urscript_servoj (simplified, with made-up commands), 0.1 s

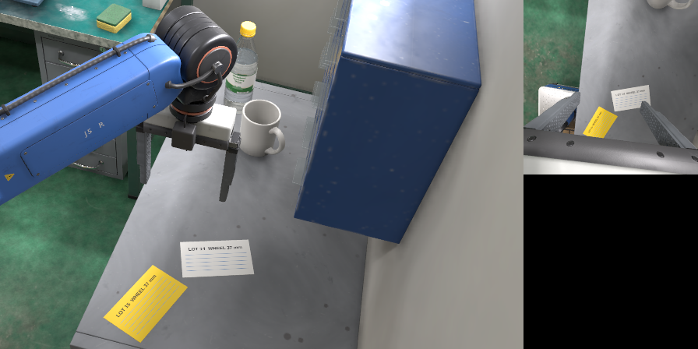R joints 39 2 76 0 103 -41, 679 -405 147, 0 0 -100, 3 -100 0, 123. Camera 26 -558 902, 69 3 -73, 20 -97 14
servoj([0.6866, 0.0285, 1.3196, 0.0007, 1.7961, -0.7152])
rq_move(10)

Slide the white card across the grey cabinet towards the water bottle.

servoj([0.7242, 0.0242, 1.3948, 0.0003, 1.7268, -0.8401])
rq_move(90)
